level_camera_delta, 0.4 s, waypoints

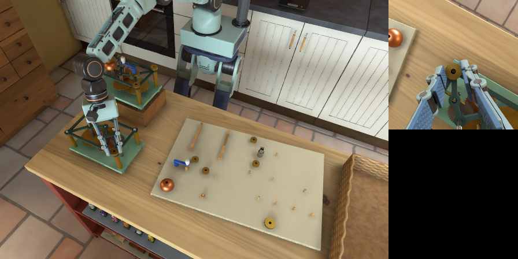R -266 740 523, 10 94 -33, -95 -1 -31, 27. Base. Camera 1703, 1 77 63, 100 -1 0

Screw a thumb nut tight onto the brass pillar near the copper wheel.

R504500500500601499489 B500500500
